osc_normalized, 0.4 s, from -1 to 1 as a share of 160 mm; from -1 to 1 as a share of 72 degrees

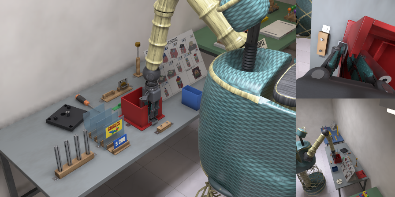R 553 -133 64, 0 0 -100, 99 -16 0, 22. Base. Camera -340 1161 1191, 48 -68 -55, -82 -58 0

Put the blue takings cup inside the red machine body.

[-0.002, 0.002, 0.430, 0.000, 0.000, 0.000, 0.61, 0.000, 0.000, 0.000]
